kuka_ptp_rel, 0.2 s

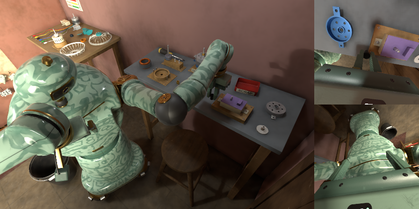R joints 147 11 -80 90 -73 130 -133, 367 3 202, -52 0 -86, -1 -100 0, 110. L joints 135 1 77 111 29 115 -46, 363 548 62, 1 1 -100, 95 31 1, 18. Torso joints 73. Base. Camera 738 112 610, -62 28 -73, 50 86 -10

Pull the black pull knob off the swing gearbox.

L: PTP_REL {A1 -2.40, A2 -1.22, A3 1.15, A4 6.33, A5 3.56, A6 -2.62, A7 -2.90}
L: GRIP(0.0)
